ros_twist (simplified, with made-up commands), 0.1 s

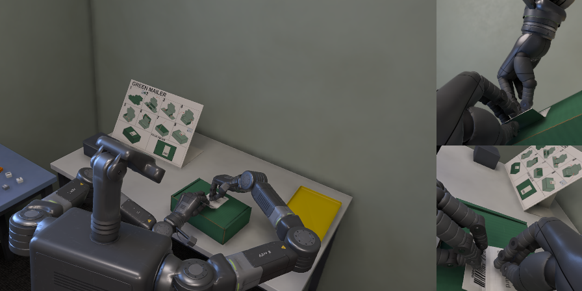R 588 -122 92, 1 28 -96, 63 75 22, 0, tips 16 48 122, 26 48 124, 6 47 123, -10 42 57, -22 42 52. L 540 -100 94, 83 -29 -47, -47 7 -88, 0, tips 14 -41 123, 23 -51 125, 5 -53 124, -10 -43 56, -22 -42 51. Base. Camera -530 -384 1016, 83 20 -52, 30 -95 10

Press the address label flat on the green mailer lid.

right_twist: {linear: {x: 0.000, y: 0.000, z: 0.000}, angular: {x: 0.00, y: 0.00, z: 0.00}}
right_gripper: {position: 0.000}
right_thumb: {thumb_x: -0.006, thumb_y: -0.012, thumb_z: 0.006}
right_index: {index_x: -0.004, index_y: 0.007, index_z: 0.012}
right_middle: {middle_x: 0.000, middle_y: 0.000, middle_z: 0.000}
right_ring: {ring_x: 0.001, ring_y: 0.005, ring_z: -0.009}
right_little: {little_x: 0.000, little_y: 0.000, little_z: 0.000}
left_twist: {linear: {x: 0.006, y: 0.001, z: 0.006}, angular: {x: 0.00, y: 0.00, z: 0.00}}
left_gripper: {position: 0.000}
left_thumb: {thumb_x: -0.005, thumb_y: 0.030, thumb_z: 0.010}
left_index: {index_x: 0.005, index_y: -0.025, index_z: 0.010}
left_middle: {middle_x: 0.000, middle_y: -0.020, middle_z: 0.010}
left_ring: {ring_x: 0.000, ring_y: 0.000, ring_z: 0.000}
left_little: {little_x: 0.000, little_y: 0.000, little_z: 0.000}
cmd_vel: {linear: {x: 0.000, y: 0.000}, angular: {z: 0.00}}
